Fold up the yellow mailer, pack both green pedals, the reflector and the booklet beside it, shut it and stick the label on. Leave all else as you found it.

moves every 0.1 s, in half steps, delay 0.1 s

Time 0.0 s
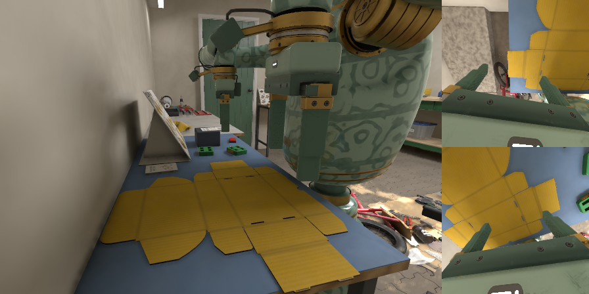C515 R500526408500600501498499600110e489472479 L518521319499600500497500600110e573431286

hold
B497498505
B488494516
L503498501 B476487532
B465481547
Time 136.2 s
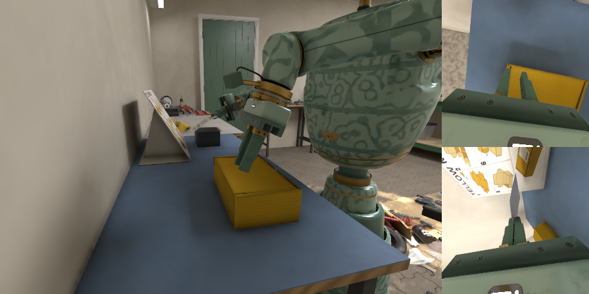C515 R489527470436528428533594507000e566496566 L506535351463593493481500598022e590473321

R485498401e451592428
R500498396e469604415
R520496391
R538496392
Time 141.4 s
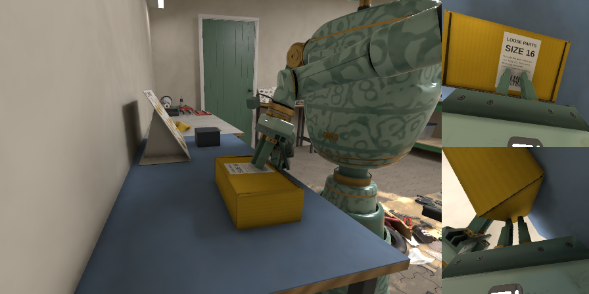C515 R535554393467518407534594507012e569543514 L520547385461592493481500598022e579478330

hold
hold
R502486510e492496512 L504486498
R505468526500500500515 L506466493498500496519
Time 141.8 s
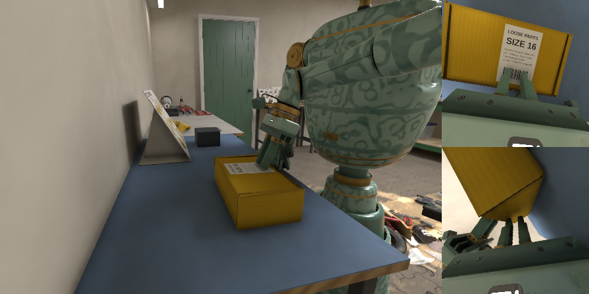C515 R534554393467518407533594507012e569543514 L523547386462592493481500598022e580478330

R499442545 L509446467
R486424560500500500522 L518444439500500500525
R465424567 L522446419
R447438571500500500514e441444572 L522452415500500500512
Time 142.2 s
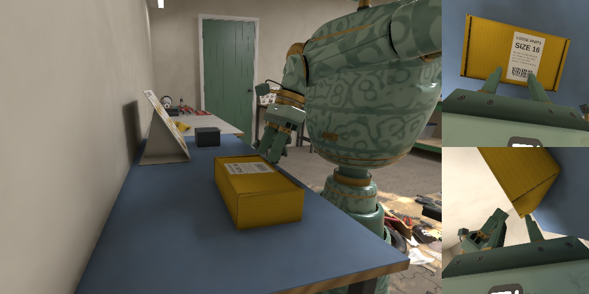C515 R533541404467519407534594507043e561536527 L525537377463593492481500598058e589470322

R433448575e438432575 L524456414
R430454577498500501513e447424575 L526460413499500498510
R429456575e462422570 L529464411
R433462569 L529466410500500500510
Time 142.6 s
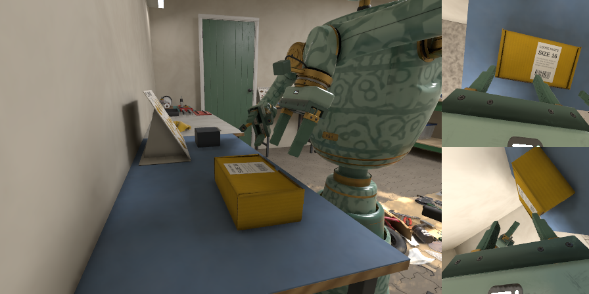C515 R519530420467519407534594507070e550520543 L531528358463593492481501598080e605466313

R456474543 L529468410
L528472417
R498498501 L518482448
L507492481
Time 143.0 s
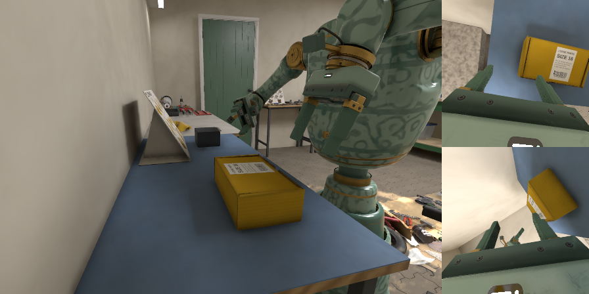C515 R511526427467518407534594507070e547514548 L537522340463593493481500598090e620465308

hold
hold
hold
hold
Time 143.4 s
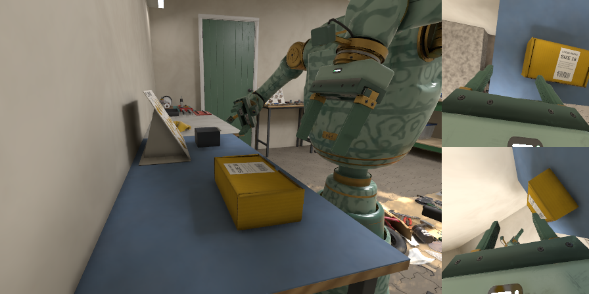C515 R511526427467518407534594506070e547514548 L537521340463593493481501598090e620465308

L500500500
hold
hold
hold
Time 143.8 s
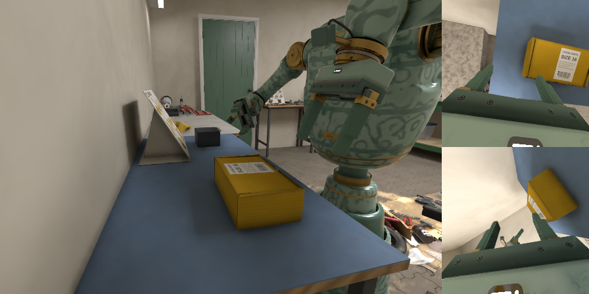C515 R511526427467518407534594506070e547514548 L537521340463593492481501598090e620465308

hold
hold
hold
hold
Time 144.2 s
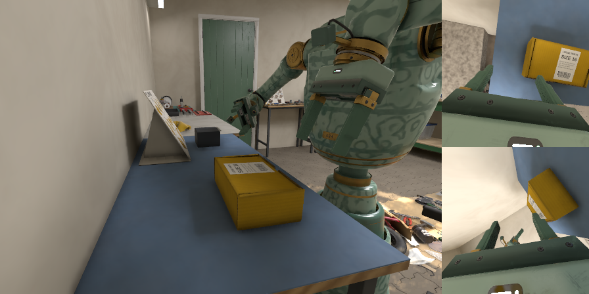C515 R511526427467518407534594506070e548514548 L537521340463593492481501598090e620465308

done
